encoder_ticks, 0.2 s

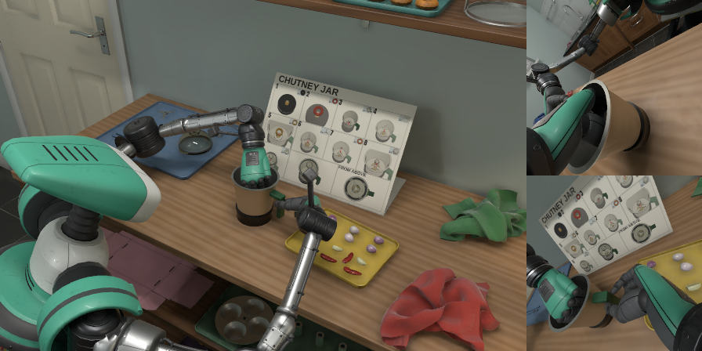R joints 103 44 -56 90 110 -61 57, 638 -35 93, -35 84 -41, 93 25 -28, 9, tips 16 30 124, 15 63 125, 6 45 63, -10 43 56, -22 42 51. L joints 126 32 -77 75 127 -89 -72, 597 55 54, 12 -8 -99, 49 87 -1, 17, tips 15 -24 124, 15 -68 125, 6 -45 63, -10 -42 56, -22 -42 51. Torso joints 37. Base. Camera 160 -889 878, 36 73 -58, 90 -44 0
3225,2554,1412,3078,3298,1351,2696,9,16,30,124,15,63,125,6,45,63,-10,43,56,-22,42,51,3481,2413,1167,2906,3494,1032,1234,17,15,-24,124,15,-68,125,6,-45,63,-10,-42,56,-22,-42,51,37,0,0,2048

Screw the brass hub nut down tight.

3229,2555,1413,3079,3298,1350,2699,0,18,43,121,17,52,122,6,45,63,-10,44,56,-22,42,51,3492,2363,1158,2827,3527,948,1112,2,14,-33,122,16,-58,123,6,-45,63,-11,-42,56,-22,-42,51,36,0,0,2048
